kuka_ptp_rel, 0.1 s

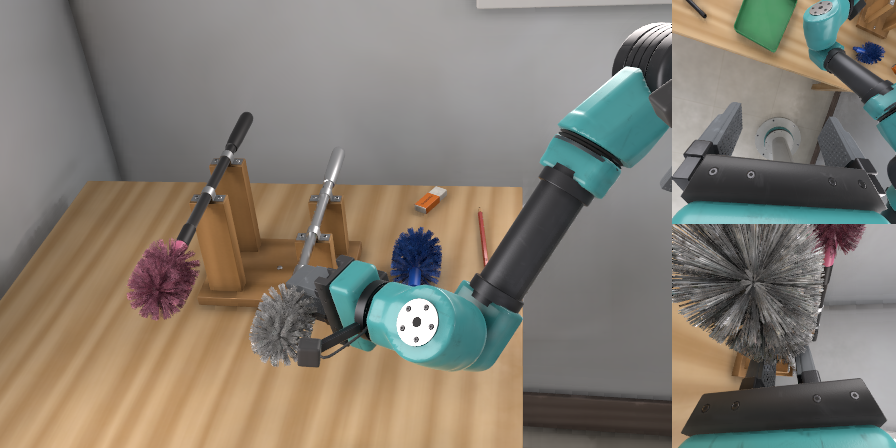R joints -18 76 68 -122 72 39, 887 0 919, 81 -56 -16, 18 -2 98, 24. L joints -22 5 126 -43 37 -129, 513 192 1144, 44 -5 -90, 1 -100 7, 94. Camera 730 768 1575, 12 -80 -59, -99 -7 -10

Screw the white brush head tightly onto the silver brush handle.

R: PTP_REL {A1 -0.19, A2 -0.70, A3 0.47, A4 1.73, A5 -1.41, A6 -1.67}
R: GRIP(24.6)
